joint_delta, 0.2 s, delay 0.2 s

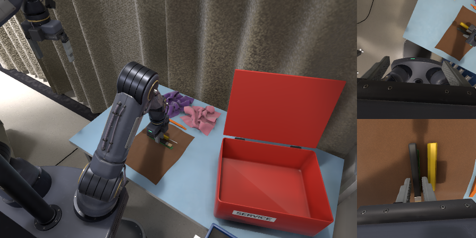R joints 2 27 -12 113 -23 38 -63, 410 -293 29, 1 0 -100, 93 -37 0, 22. L joints -52 22 -13 57 -12 114 35, 374 48 450, 0 0 -100, 0 -100 0, 110. Torso joints 518. Base. Camera -248 -506 868, 69 13 -72, 18 -98 0

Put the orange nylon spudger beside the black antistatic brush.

R496490507476510539495540 B500500500
